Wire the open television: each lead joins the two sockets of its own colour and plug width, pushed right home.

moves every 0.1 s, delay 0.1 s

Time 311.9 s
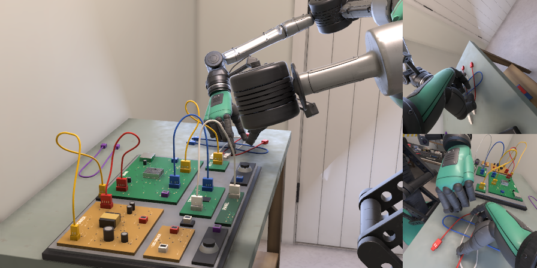C520 R525634594540591486467500406063t515493624i515599625m506544574r490540566l478539559e586557632 L533630580461591511472500404004t518467606i518439608m506457574r490460566l479461560e527570471

R501503502t500514502i500486502m500500497r500500498l501500498
R501504502t500522502i501478502r500500497
R501506502t500519502m500500497l501500497
R501507502t499511501i500487501m500500497r500500497
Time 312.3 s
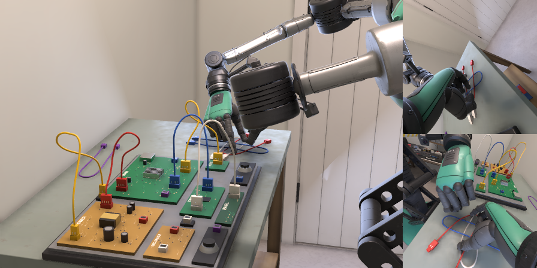C520 R525634594540591486467499406046t517505626i516589627m506544571r490540563l479540557e586557632 L533630580461591511472500404004t518467606i518439608m506457574r490460566l479461560e527570471

Rt498503500i499495500m500500497r500500497l500500498
Rt498499500i499499500m500500497l500500498
Rt498497499i499501499m500500497r500500497l500500498
Rt498495499i499503499m500500497r500501498l500501498 L500501501
Rt498494499i499504499m500500499 L502503504500501500500
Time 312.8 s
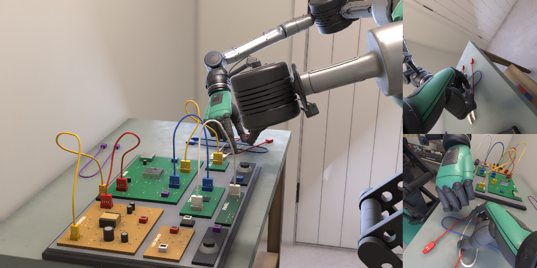C520 R525634594540591486467500406046t517505626i517589627m506544567r491540560l479540554e586558631 L533630580461591511472500404004t518467606i518439608m506457574r490460566l479461560e527570471

Rt497490498i498510499m500500507r500500506l500499505 L505506507500501499500
Rt497488498i498512498m500499507 L508509512499501497500
Rt496487497i498513497m500500506 L508510512499501497500
Rt497491498i498514497m500500503 L505506507
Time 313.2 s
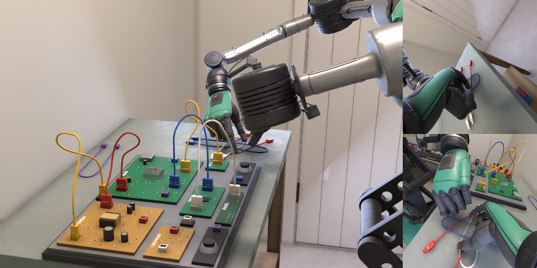C520 R525634595540591486467499406055t516497625i516591627m506543573r491540564l479539558e586558632 L536633584464592511470500405004t518467606i518439608m506457574r490460566l479461560e528572475

Rt497493498i497514497r499500501l500500501
Ri497510497
hold
Rt496497499
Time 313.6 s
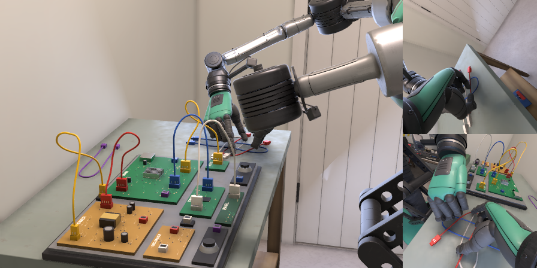C520 R525634594540591486467500406065t516493624i515603625m506543575r490540566l478539559e586558631 L537634584464593511470500405004t518467606i518439608m506457574r490460566l479461560e528573475

R500500501500500500500t498515502i500489503m500500498r500500499l501500499
Rt500530501i501474504m500500497r500500497l501500497
Rt501541499i502463503m500500497
Rt501534497i502467501m500500497r500500497 L500500500
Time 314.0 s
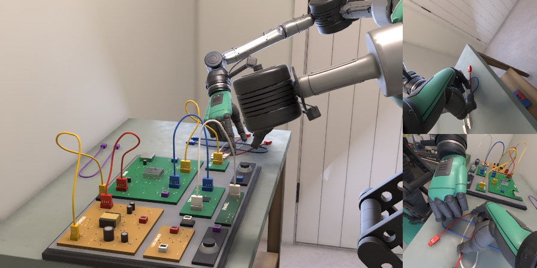C520 R525634594540591486467500405045t517508626i516592627m506543572r490540564l479539558e586557632 L537634585464593511470500405004t518467606i518439608m506457574r490460566l479461560e528573475

Rt501531491i502467493m500500497r500500497l501501497
Rt499480500i499506496m500500502r500500502l500500501
Rt498467502i498523496m500500504r500501503l500500503
Rt498457503i497541498l500500503 L501502501
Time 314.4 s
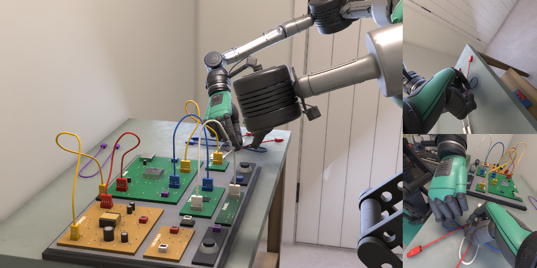C520 R525634594540591486467499405011t517530622i517569625m506543571r490540563l479539556e586558632 L537634585464593511470500405004t518467606i518439608m506457574r490460566l479461560e528573475

Rt498461498i498536495r500500502l500500502 L501504501
Rt498468495i499525494 L501505501
Rt497477494i500512497 L500505502500500499500
Ri500506499 L501506502
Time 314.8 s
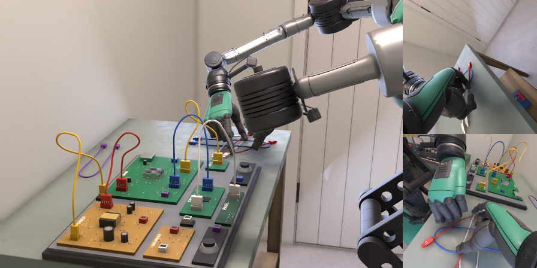C520 R526634594540591486467500406075t516486622i514609621m506543574r490540566l478539559e586558632 L537636585464593511470500405004t518467606i518439608m506457574r490460566l479461560e529574476

Rt498497498i501496502 L501506502
Rt498503501i500487505 L502505501
Rt499508502i501487504 L501504501
Rt500513505 L501505502499501499500
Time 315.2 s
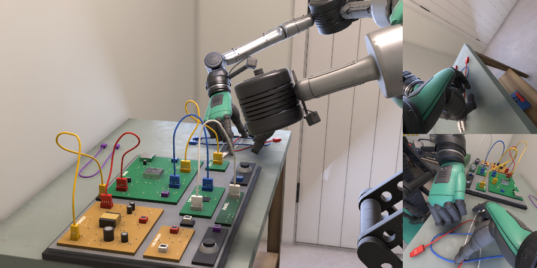C520 R525634594540591486467500406079t514480620i515605624m506543574r490540566l478539559e586558632 L538638586465593511470500405004t518467606i518439608m506457574r490460566l479461560e530575477

Rt501513504i500496501 L501505502
L501505502
L502506501
Rt500501500 L500499499
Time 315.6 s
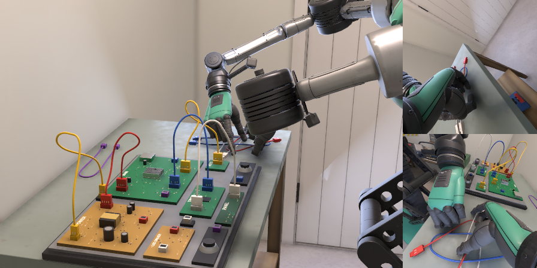C520 R525634594540591486467500406062t515494624i515599625m506543574r490540566l478539559e586558632 L538640587466593511469500405003t518466606i519441607m506457574r490460566l479461560e530575478

L500499498i499498502
Li499498501
Rt500501500 Li500499500
Li500499500
